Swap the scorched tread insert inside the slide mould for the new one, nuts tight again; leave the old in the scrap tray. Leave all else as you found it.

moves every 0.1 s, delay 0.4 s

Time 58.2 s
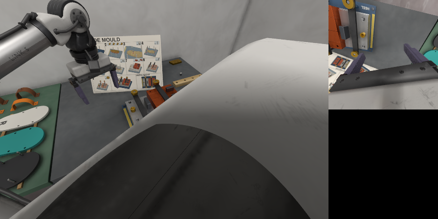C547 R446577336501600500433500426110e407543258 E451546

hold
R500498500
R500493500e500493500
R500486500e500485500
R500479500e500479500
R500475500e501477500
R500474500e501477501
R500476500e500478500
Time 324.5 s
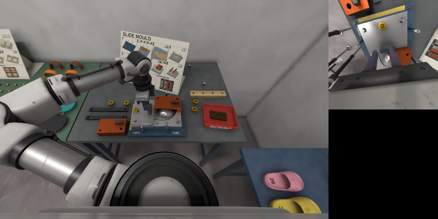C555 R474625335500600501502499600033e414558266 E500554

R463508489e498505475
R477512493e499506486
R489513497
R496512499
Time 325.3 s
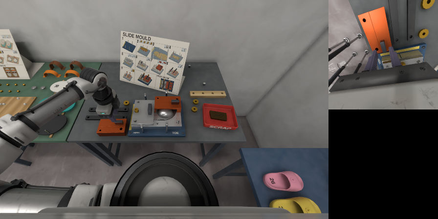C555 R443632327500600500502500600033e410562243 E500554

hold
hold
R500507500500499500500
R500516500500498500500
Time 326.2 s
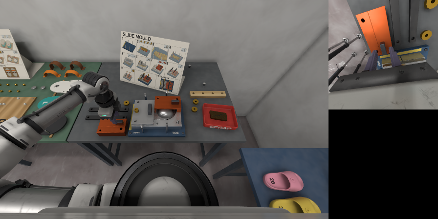C555 R443638327500600500500500600033e410566243 E500554

R500502500
hold
R500500500500500500467
hold
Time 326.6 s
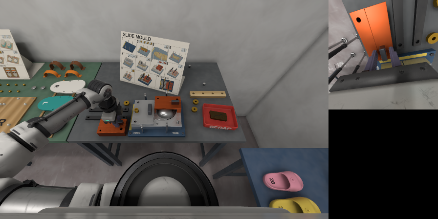C555 R443645326500600500500500600033e410568244 E500554

R500500500
hold
hold
hold
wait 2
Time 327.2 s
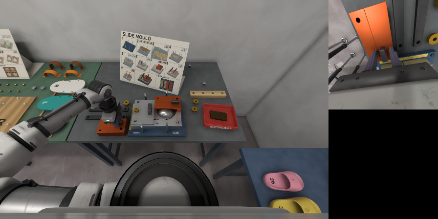C555 R443644326500600500500500600026e410568244 E500554

R500490500
R501479500
R504463500
R509449501e503474501
R519446502e504471507
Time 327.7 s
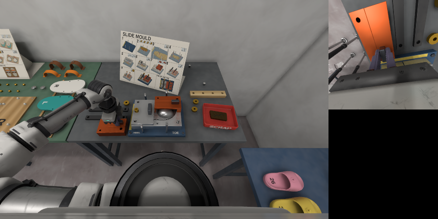C555 R443644326500600500500500600016e410568243 E500554

R530451503e505473514
R541461504e505478521
R548470505500501500500e507479528
R552479505e508481533
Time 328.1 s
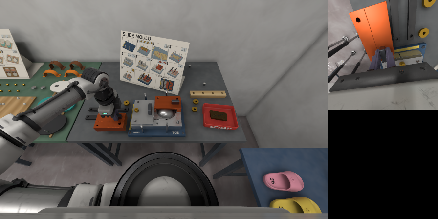C555 R447626327500600500499500600016e411559244 E500554

R555485505e510484538
R556488505500501501500e513485542
R556489505e516485545
R556488506e519485546
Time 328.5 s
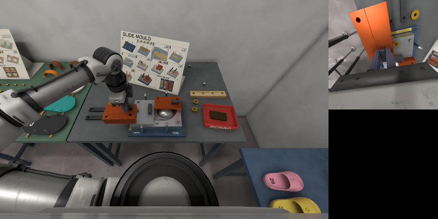C555 R466614328501600500500500600016e413551254 E500554

R556489505e520496549
R554489505500501500500e521506550
R550491505e524502546
R540496504e523495535
